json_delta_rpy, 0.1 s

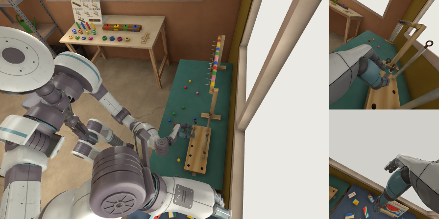R 710 -264 745, 0 0 -100, 100 0 0, 119, tips 21 -14 152, 30 130 154, 6 130 155. L 622 206 137, 81 30 -50, 35 -94 0, 15, tips 21 -34 153, 23 -84 154, 8 -54 93. Base. Camera 717 -313 1253, -24 50 -83, 96 26 -13

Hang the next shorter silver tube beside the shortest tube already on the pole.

{"left": {"position": {"x": 3.3, "y": 1.1, "z": -2.5}, "grip": 0.09}}
